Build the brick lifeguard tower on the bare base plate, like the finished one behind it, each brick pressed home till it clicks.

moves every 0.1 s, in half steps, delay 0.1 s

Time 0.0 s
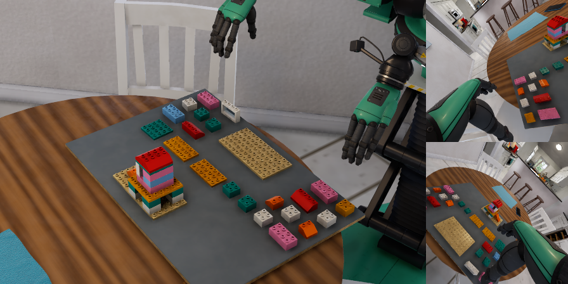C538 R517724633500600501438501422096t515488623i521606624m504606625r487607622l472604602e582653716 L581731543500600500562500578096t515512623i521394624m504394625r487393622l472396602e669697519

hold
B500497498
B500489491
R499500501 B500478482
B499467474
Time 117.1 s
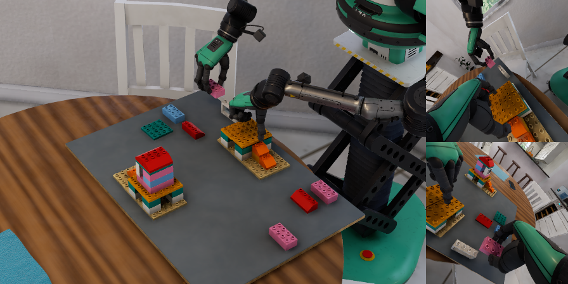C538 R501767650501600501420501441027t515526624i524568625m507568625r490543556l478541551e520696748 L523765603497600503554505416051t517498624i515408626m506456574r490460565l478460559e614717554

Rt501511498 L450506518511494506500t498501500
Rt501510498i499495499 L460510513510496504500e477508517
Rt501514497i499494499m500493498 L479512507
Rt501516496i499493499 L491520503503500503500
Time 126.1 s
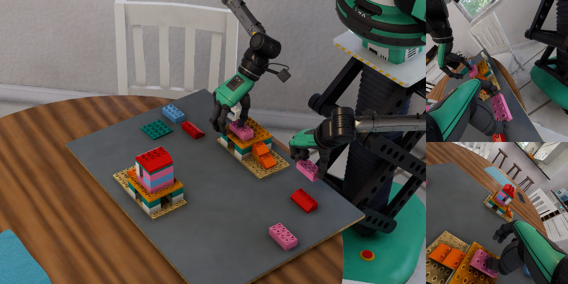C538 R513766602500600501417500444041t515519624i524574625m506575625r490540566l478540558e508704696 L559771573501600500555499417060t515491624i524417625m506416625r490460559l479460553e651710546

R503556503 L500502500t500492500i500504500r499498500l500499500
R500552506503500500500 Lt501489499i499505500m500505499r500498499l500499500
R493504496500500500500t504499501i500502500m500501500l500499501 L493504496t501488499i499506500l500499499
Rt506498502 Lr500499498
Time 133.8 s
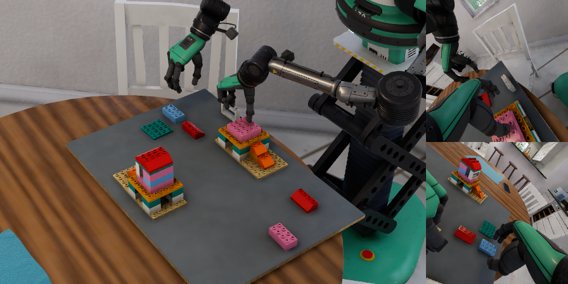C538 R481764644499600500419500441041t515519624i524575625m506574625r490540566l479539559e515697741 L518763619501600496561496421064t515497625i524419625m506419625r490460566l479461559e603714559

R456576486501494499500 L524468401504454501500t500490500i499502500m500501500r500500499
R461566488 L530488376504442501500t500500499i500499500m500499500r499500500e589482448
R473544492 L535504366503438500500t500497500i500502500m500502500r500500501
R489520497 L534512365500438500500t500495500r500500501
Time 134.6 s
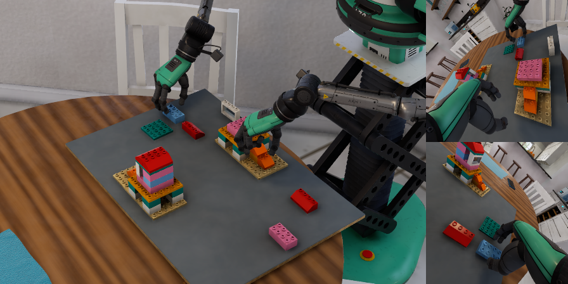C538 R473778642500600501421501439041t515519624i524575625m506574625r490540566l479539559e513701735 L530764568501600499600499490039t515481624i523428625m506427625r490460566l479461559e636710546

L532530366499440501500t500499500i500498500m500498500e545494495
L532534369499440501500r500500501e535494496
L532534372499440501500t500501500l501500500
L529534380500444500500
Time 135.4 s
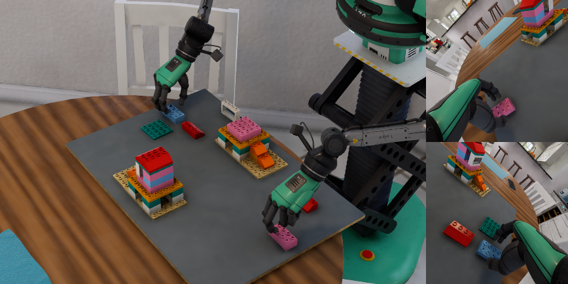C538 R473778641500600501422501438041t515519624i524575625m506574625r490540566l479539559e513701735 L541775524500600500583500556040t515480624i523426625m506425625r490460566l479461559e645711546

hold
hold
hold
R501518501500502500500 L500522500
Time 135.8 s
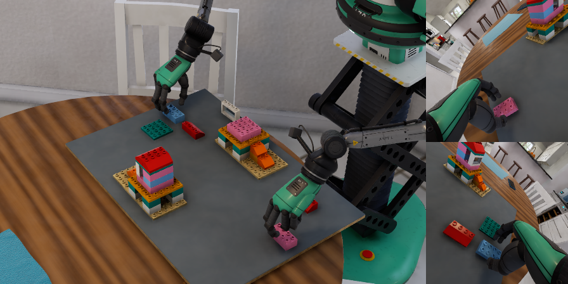C538 R473778642500600501422501438041t515519624i524575625m506574625r490540566l479539559e513701735 L541776524500600500582500557040t515480624i523426625m506425625r490460566l479461559e645711546

R503534503t500503500i500498500m500497500e497506491 L500542500499502499500t500497500i500502500m500502500
R503534503t500505500i500496500m500495500 L500542500t500495500i500505500m500504500
R497516500t500505500m500495500 L499520501m500504500
R500506500t500504500i500496500m500495500 L500506500t500496500i500505500m500504500
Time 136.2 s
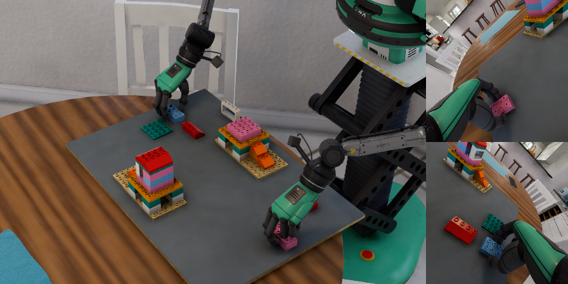C538 R473783642500600501421501439033t515523624i524571625m506570625r490540566l479539559e513702733 L541782524501600500582500557032t515476624i523430625m506429625r490460566l479461559e644714546

Rt500504500i500496500 Lt500497500m500504500
Rt500499500i500499500m500499500 Lt501486496i499507498m500506498r500500499l500499499
R500498500t501514497i499495499m500493498r500500499l500500499 L501498501t503471490i498514496m499512495r500500497l500500498
R501486499t502528491i499489497m499487495r500500497l500500498 L500486503t503466487i498517495m499515494l501500497
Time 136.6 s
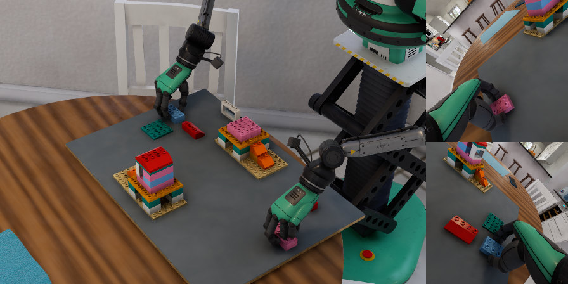C538 R474783642500600501421501439029t515525624i523569625m506568625r490540566l479539559e513702733 L541782524501600500583500557027t515473624i523432625m506432624r490460565l479461558e644714546

R507472496500494500500t503532488i498486496m499485493l501500497 L498468507500504500500t503470489i499516495m499513495r500500497l501500497
R524452485500476500500t502526490i499487496m500486494r500500497 L491446531500516500500t503472490r500500497
R546438473501458499500t502524492r500500497l501501497 L486430558500528500500t502475491i498514496m500512496r500500497l500500498e507472493
R564428457500438500500t501522493i499488497m500487495r500500497 L482430579500538500500t502479493i498512497m500510497r500500497l500500498e504472493
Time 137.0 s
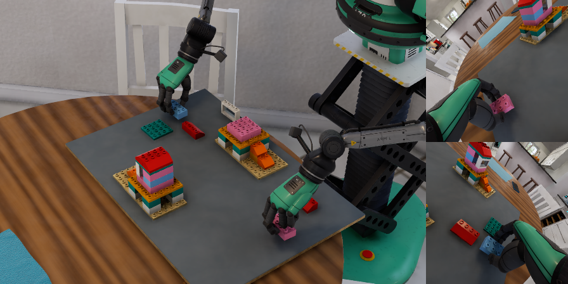C538 R478775639500600501431501427026t516527624i524568625m507568625r490540562l479539556e513699735 L539773530501600499588500548026t515473624i524432625m506432624r490460561l479461555e645711545

R577430450500426500500t501520494i499490498m499488496r500500497l500500498 L479442584501542501500t501482495i499510498m500508498r500500497l500500498
R584440446500420500500t501517495i499492498m499490497r500500497l500500498 L485466570501536501500t501484496i499509498m500507498r500499497l500499498
R584444444500420500500t500515496i499493498m499491497l500500498 L488478545500524500500t501487497i499508498m500507498l500499498
R584452444501420499500t500513497i499494499m500492498r499501498l500501498 L494490520501512499500t501488497i499507498m500506498
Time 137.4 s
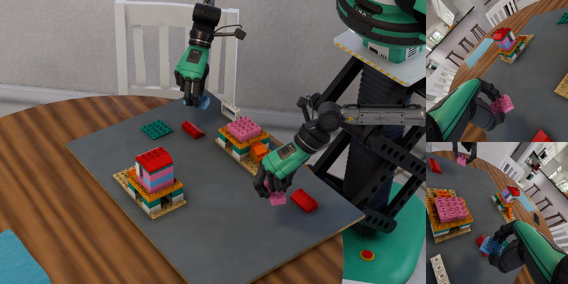C538 R494762628499600501478501402027t515526624i524568625m506568625r491540559l479540553e512695733 L536764544500600499597500525027t515473624i523432625m506431625r490460558l479460552e644708545

R583460445501420499500t500512497 L497496508t501489497m500505498r499499499l500499499
R583470445500418497500i499495499r500501498l500501499e481498437 Li500506499
R582484446500420497500t501512497m499493497r500501499l500501499e482502426 Lt501488497i500507498r500499499l500499499
R573506452499430499500t500511498 Lt502484496i499508498m499507498r500499499
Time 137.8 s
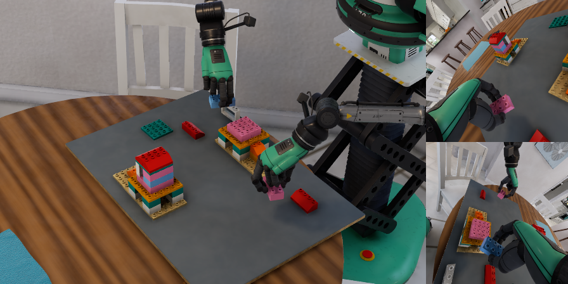C538 R511755617499600501534501406027t515526624i523568625m506568626r490541557l479541551e508694721 L536764545500600500597500523027t515474624i524432625m507431625r490459557l478459551e644708545

R560530461500444500500r500501499 Lt502483496i499509498r500498499
R534538478500466500500t500512497i500495499r500501499 Lt502482495i499510497m499508497
R514534492500486500500t501513497r500502499
R503520500 Lt502483496i499510498m500508498
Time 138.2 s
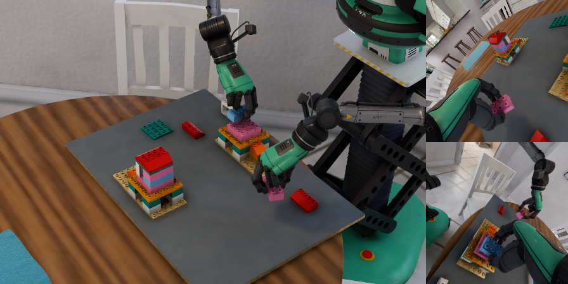C538 R519762612499600501558501419027t515525624i523568625m506567625r490543556l478541551e507699711 L536764545500600500597500523027t515474624i524432625m506432625r490457556l478458551e644708545

hold
hold
Lt502485496i498508498m500507498
R499502501 Lt501489497i499506498m500504498
R499508501500498497500 Lt501492498i499505499m500503499
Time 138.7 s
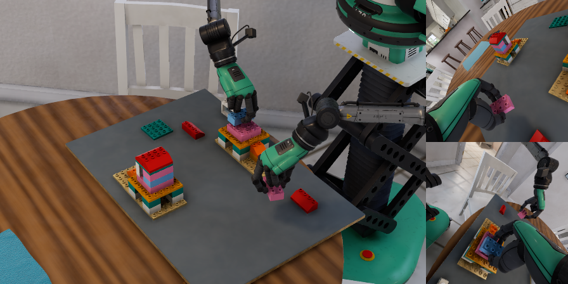C538 R520763612499600501558501419027t515525624i524568625m506567625r490543556l478541551e507699711 L536764545500600500597500524027t515474624i524432626m506432625r490457556l478458551e644708545

R497516500501496496500 Lt501493498i500504499
R500512497501496496500 Lt501490498i499506499m500504499
R501504496 Lt501487497i499507498m500505498
R503502500 Lt502485497i499508498m500506498
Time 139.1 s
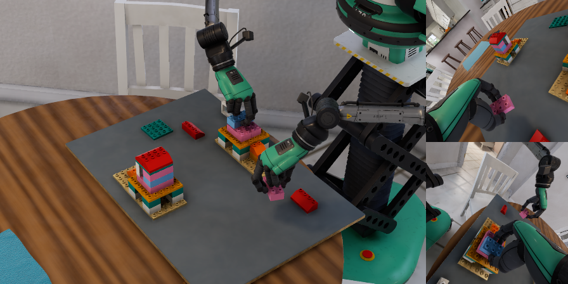C538 R519765612502600502560500420027t515525624i524568625m506567625r490543556l478541551e507701710 L536764545500600500597500524028t515474624i524432626m507432625r490457556l478458551e644708545

hold
R500502503
Lt501487496i499507498
R497502503 Lt501489497m499505499
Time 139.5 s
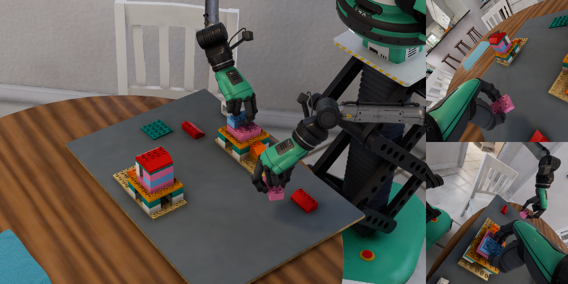C538 R519765612502600501560500420027t515525624i524568625m506567625r490543556l478541551e507701710 L536764545500600500597500524027t515474625i524432625m507432625r490457556l478458551e644708545

R497502500 Lt501490498i499506499m499504499
Lt501488497m499505498
R499502499 Lt501487497i499507498
R499506499t499513497
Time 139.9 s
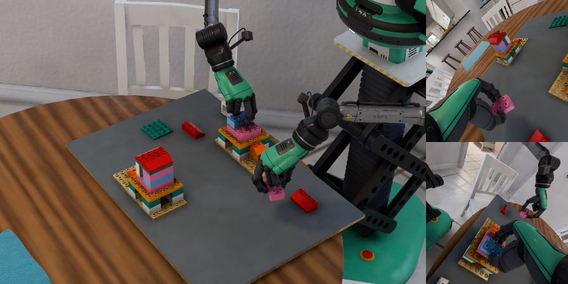C538 R519765612502600502560500420027t516526624i524568625m506567625r490543556l478541551e507701710 L536764545500600500597500524027t515474624i523432626m506432625r490457556l478458551e644708545

R500508500
Lt501486497
Ri499495499 Lt501485496i499508498m500506498
Lt501484496
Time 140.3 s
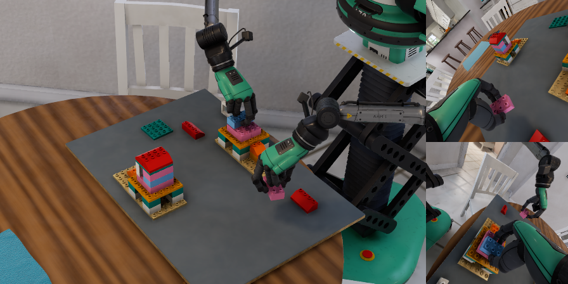C538 R519765612502600501560500420027t515526624i523568625m506567625r490543556l478541551e507701710 L536764545500600500597500524027t515474624i523432625m506432625r490457556l478458551e644708545

hold
Rt500510498i500496499m500495499
R500504500t500503500i500499500m500498500
R500502500t500499500i500501500m500501500
Rt500499500i500502500m500501500
R499500501t500499500i500502500m500502500
R499496501t500498500i500503500m500503500
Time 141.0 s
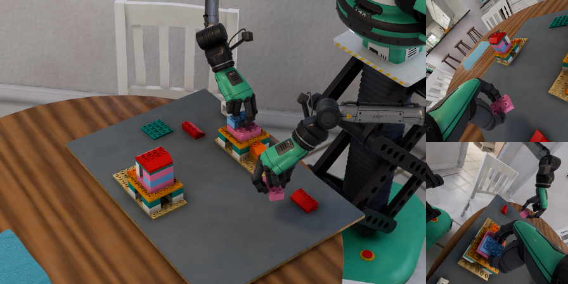C538 R519766612502600502560500420031t515523625i524570625m506569625r490543556l478541551e507701710 L536764545500600500597500524027t515474624i523432625m506432625r490457556l478458551e644708545

R500490500t500495500i500504500m500505500r500499501l500499501
R503480500t500496500r500499502l501498503
R504470499i500502500r500498506l500498505
R510460487r500499504 Lt501486496
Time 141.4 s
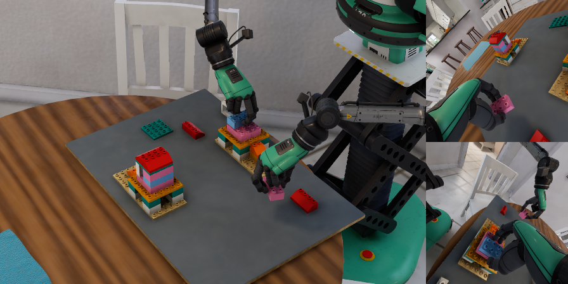C538 R519762612502600502560500420039t515519625i524574625m506574625r490542559l479539554e507700710 L536764545500600500597500524027t515474624i523432625m506432625r490457556l478458551e644708545

R516462476499502501500r500497504e496476482
R522488471r500498504l500501503e498488477
R520516475500502503500 Lt501484496
R513528485l501500502 Lt501483496i499509498m500507498
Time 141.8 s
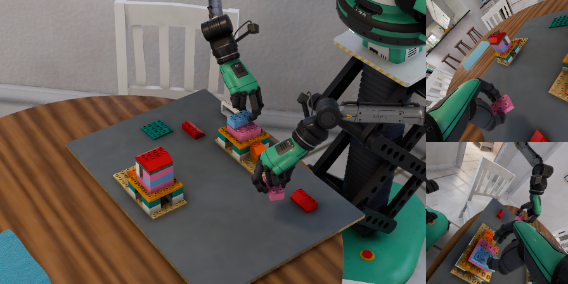C538 R523759606500600501559501419040t515519625i524574625m506574625r490539564l478540558e507698706 L536764545500600500597500524027t515474624i523432625m506432625r490457556l478458551e644708545

R503526494r500501502l501499502
R500538500
R501554501 Lt502484496
R500554503t498501500 Lt501486496i500508498m500506498
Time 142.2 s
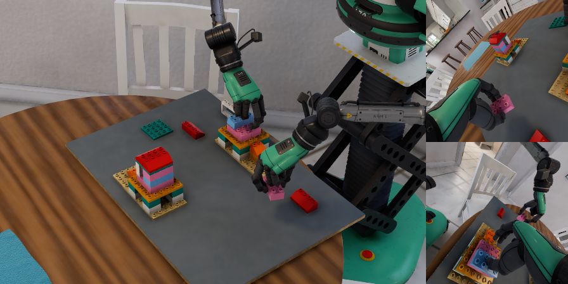C538 R523762605499600501559501419042t516517624i524574625m506574625r491540566l479539560e507700704 L536763545500600500597500523027t515474624i523432625m506432625r490457556l478458551e644708545

R497502497500500500500t498502500i500502500m500502500 Lt501487496
R493502496
Ri500501500 Lt501487497i499507498
hold
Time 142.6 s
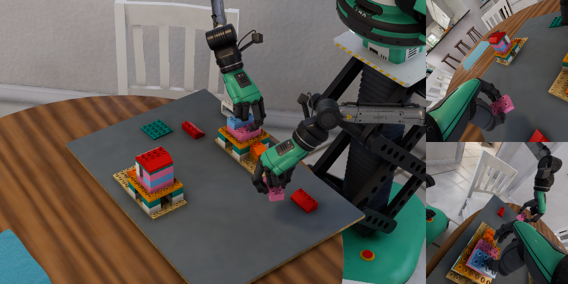C538 R523762604499600502559503419042t517518624i524576625m506576625r491540566l479539560e507700704 L535764545500600500597500524027t515474624i524432625m506432625r490457556l478458551e644708545

R503504503
Rm500499500 L500498500t502485496i499507498
Rt500502500i500499500 L497498508500504500500t502483496i499508498m500507498
R500502500t501509499i500496500m500496499r500500498l500500498 L493494524500512500500
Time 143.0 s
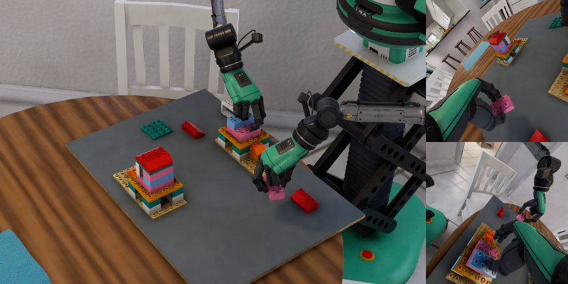C538 R523762604499600501558502419042t515518624i524575625m506575625r491540566l479539560e507700704 L536764545500600500597500523027t515474624i524432625m507432625r490457556l478458551e644708545

R496494507t501515497i499493499m500493498r500500497l500500497 L486486552500526500500i499509498
R490486515t499500500i500501500m500501500r500500499l500500499 L479478582500542500500t502484496m499507498
R472480538t499496501i500503500m500503501r499500502l500500502 L473472607500554500500t502486496i499508498
R454480564l500500502e503488564 L468470622500562500500t502487496m499506498
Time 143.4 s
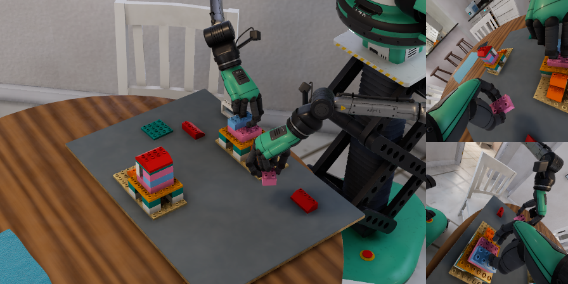C538 R521760608499600501559501419036t515522624i523573625m506574625r490540565l479539558e507700708 L532760560500600499600500496027t515474624i524432625m506432625r490457556l478458551e639708545

R438484588t500497501e507486579 L468470628500564500500t501488497i499507498
R430486598499500499500e513490585 L469472632500566500500t501487497
R427490603500500497500e518496585 L469476632500566500500t501484496i499508498m500507498
R427492603e521494577 L468478631501566501500t502483496i499509498
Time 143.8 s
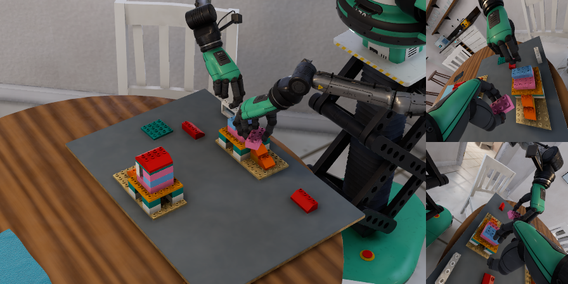C538 R507757627500600500559500419040t515519625i523574625m506574625r490540566l479539559e509698725 L525754587500600499588500452027t515474624i524432625m506432625r490457556l478458551e625709548

R432494596e521492565 L471488623501562501500
R439494587e519494551 L474500611501558501500
R452496566e514496534 L480514580500542500500t501485496
R468496542 L489522544500522500500t501487496i499508498m500506498
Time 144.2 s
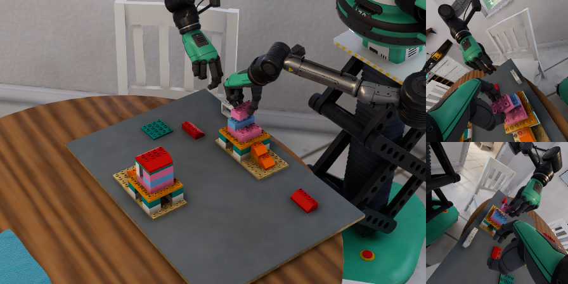C538 R496756643500600500558500419040t515519625i523574625m506574625r490540566l479539559e512696735 L520753608499600500564500423027t516474624i524432625m506432625r490457556l478458551e612711553

R484498521501500499500 L497520514t501488497
L501510501501502501500i499507498m500505498
Lt501486497i499508498m500506498
Lt501485496
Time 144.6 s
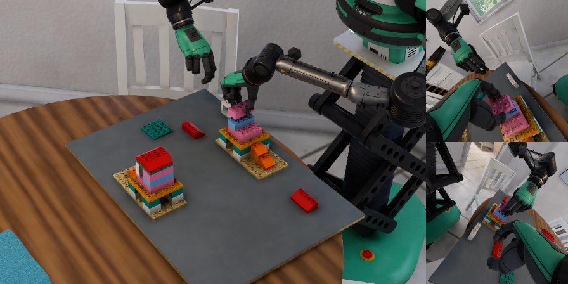C538 R493756647501600500559500419040t515519625i523574625m506574625r490540566l479539559e514696737 L519756612499600500559501419027t515474624i524432625m507432625r490457556l478458551e608713556

hold
Rt500499500i500503501m500498499 Lm499506498
Rt500491501i498511502m499486492
Rt500480501i495522501m499472474
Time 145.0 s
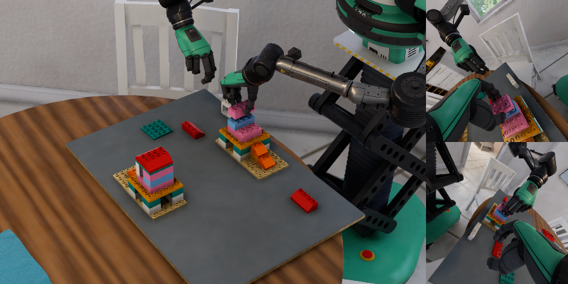C538 R493756647501600500559500419043t515517625i523579626m506569623r490540566l479539559e514696737 L519756612499600500559501419027t515474624i524432625m506432625r490457556l478458551e608713556

Rt500473499i494525498m500473463
Rt500478497i494519496m501487465 L500500500
Ri496509497m501498478
Ri498503499m501500489
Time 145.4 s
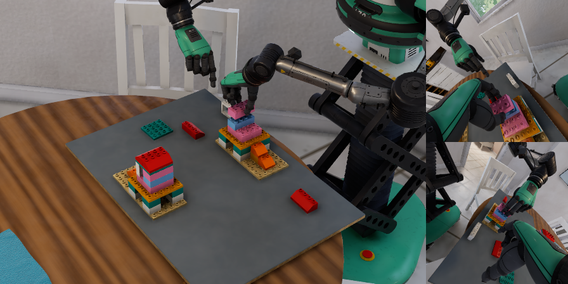C538 R493756647501600500559500419071t515489623i516605624m506544580r490540566l479539559e514696737 L519756612499600500559501419027t515474624i524432625m506432625r490457556l478458551e608713556

Rm500499494
Rm500499497
Rt501501501i500494502
Rt500506502i500488502 L500502497
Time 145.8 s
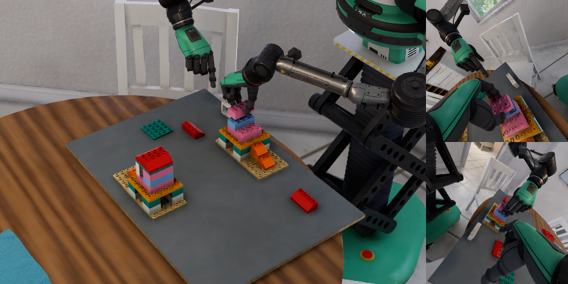C538 R493756647501600500559500419071t515488623i515604624m506544574r490540566l479539559e514696737 L519756612499600500559501419027t515474624i524432625m506432625r490457556l478458551e608713556

Rt500512501i500486501 L500508494500502500500
Rt500512501i500495500 L500512494
Rt500509500i500497500 L500514497
Rt500505501i500492501m500500499r500500499 L501510499
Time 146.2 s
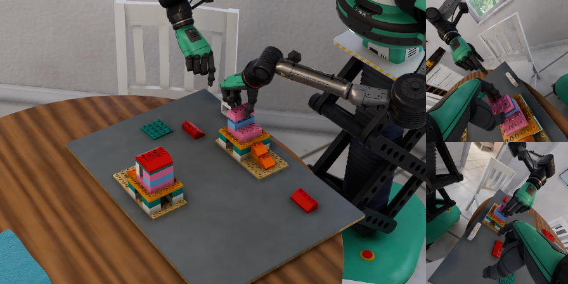C538 R493756647501600500559500419052t515501625i515593626m506544574r490540566l479539559e514696737 L519759611499600500558501419027t515474624i524432625m506432625r490457556l478458551e608714556

Rt500498500i500501500m500500499r501500500
Rt500504500i500498500
Rt501519499i501484499m500500498r500501498l500500498 L503502500
Rt502535496i503466496m500500497r500500497l501500497 L501500501
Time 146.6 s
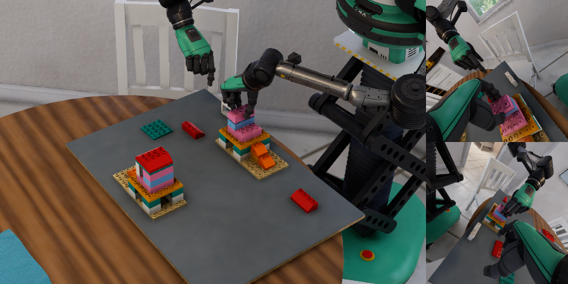C538 R493756647501600500559500419041t515508625i515584626m506544573r490540565l479539559e514696737 L519759611499600500558501419027t515474624i524432625m506432625r490457556l478458551e609714556

Rt500495499i500506499m500500501r500500501l500500501 L500500503
Rt499489500i499513500r500500502l500500502
Rt499480500i498521500 L497502500t502484496i499509498m500507498
Rt499491500i499508500 Lt503472490i498514496m500512495r500500501l500500501
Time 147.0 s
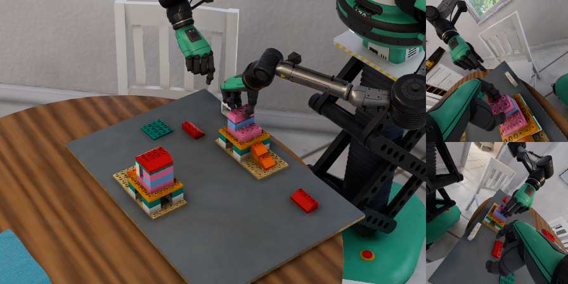C538 R493756647501600500559500419040t515509624i515585625m506544574r490540566l478539560e514696737 L519759611499600500559501419027t515474624i524432625m506432625r490457556l478458551e608714557

Rt500494500 L497502497t505461483i498520493m499518492
L500504497
L500506500t504462483r500500499l501500500
L501520501t504463484
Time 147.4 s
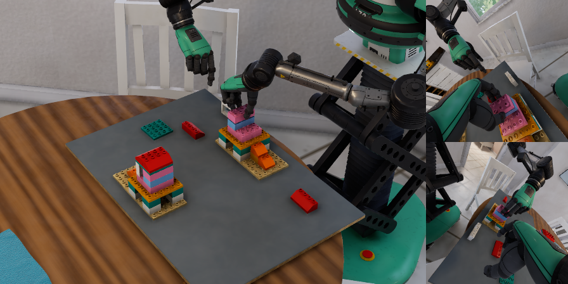C538 R493756647501600500559500419049t515503624i515590626m506544574r490541566l478539560e514696737 L519759611499600500558501419025t516473624i524433625m506433624r490457557l478458552e608714557

L501536501t504466486i497518494m500516494l500500499e501508504
L500540500499502499500t503468487i497516495m500514495
L500536500t503469489i498515496m500513496
Lt503469489
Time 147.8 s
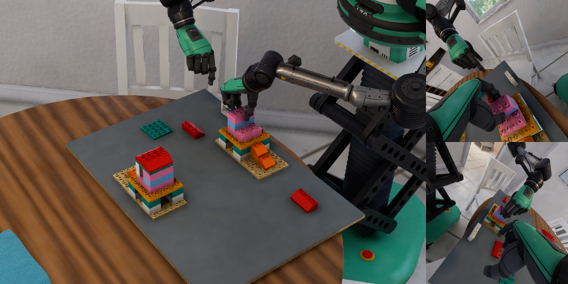C538 R493756647501600500559500419049t515503624i515590626m506544574r490541566l478539560e514696737 L519761611498600500558501419025t515474624i523434625m507434624r490457556l478458551e608714557

L501532499
Lm499512496
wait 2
R493502498 Lt503466487i498516495m499513495
hold
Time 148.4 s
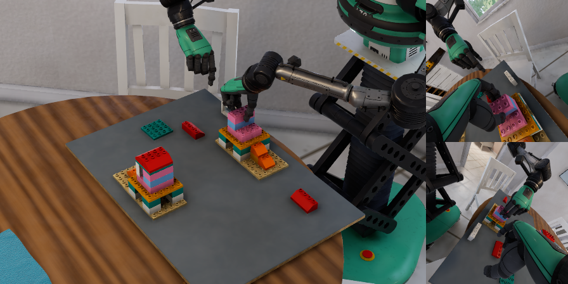C538 R493756647501600500559500419049t515503624i515590626m506544574r490541566l478539560e514696737 L519761611498600500558501419026t515474624i524434625m507434623r490457556l478458551e608714557

hold
Lt504465486m499514496
hold
L501524499t502476492i498511497m500509497
L500512500499500499500t500494499i500503499m500502499
L500502500500500500500t500501500i500499500m500499500
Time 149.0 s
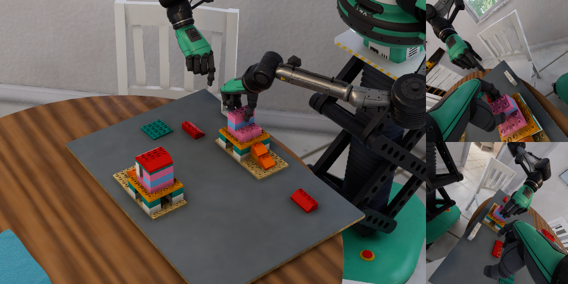C538 R492756647501600500559500419049t515503624i515590626m506544574r490541566l478539560e513696737 L519761611498600499558501419027t515475624i524434625m507433623r490457556l478458551e608714557

L500500500t500501500i500499500m500499500
Lt500501500i500498500m500498500
L500496500t500501500i500498500m500498500
R503502500 L500488500t500505500i500495500m500494501r500501502l500501501
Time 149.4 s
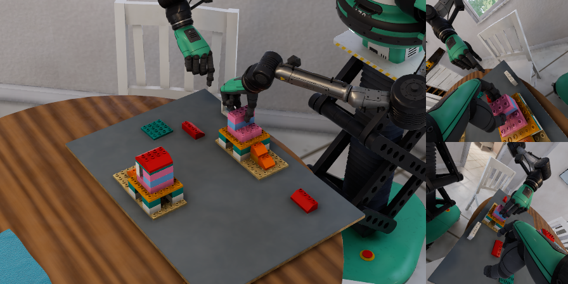C538 R492756647501600500559500419049t515503624i515590626m506544574r490541566l478539560e513696737 L519761611498600500558501419031t515477624i524431625m506431623r490457556l478458551e608714557

R511510497 L500474500r500503503l501503503
R528522495500498500500 L504458493i500495500m500495501r500502506l501502505
R551540490500496500500 L516438476t500507500i500491500m500491501r500501504l501501503
R571554484500494500500 L532434452t500512500i500487500m500487501l501500502
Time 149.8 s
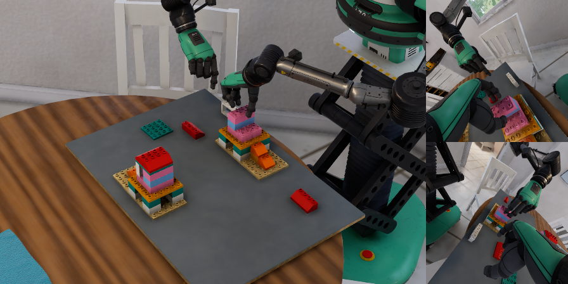C538 R497760646501600500560500420049t515503624i515590626m506544574r490541566l478539560e514697738 L520753609498600500558501419044t515483624i524424625m507423625r490460561l478461555e610711555

R580560482500494500500 L554460423t500514500i500486500m500486500r500500502l500499503e563478462
R575556483500494500500 L568498401500500497500m500491500e583490462
R554542487 L573530394r500500502l500500503e590502469
R531524492 L570546397r500500502e588508479
